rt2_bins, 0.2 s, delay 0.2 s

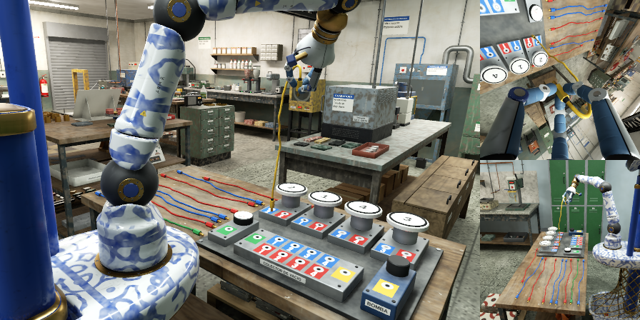R 483 -131 1320, 37 55 -75, 43 61 66, 11, tips 0 -15 145, 12 7 145, -10 6 145. Base. Camera -307 -591 1363, 74 61 -26, 64 -77 3

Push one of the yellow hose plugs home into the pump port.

0 126 130 128 128 128 128 233 128 128 128 128 128 128 128 128 128 128 128 128
